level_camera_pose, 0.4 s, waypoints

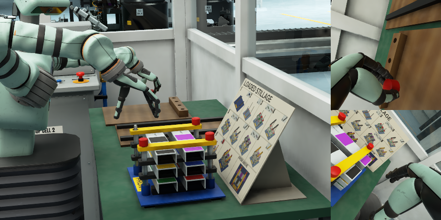R -86 368 1350, -1 100 0, 99 1 17, 81, tips 13 -10 103, 18 89 104, 3 90 105. L -80 543 2362, 6 93 35, -98 0 17, 18, tips 12 -22 105, 18 -52 106, 3 -54 105. Base. Camera 648, -1 26 97, 100 3 0
R478592588499600500599501517081t500500500i500500500m500500500 L480636840506593535402500517018t500500500i500500500m500500500 B500500500

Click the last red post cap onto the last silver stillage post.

L479625804509594533404500527003t502485495i499512496m500504498
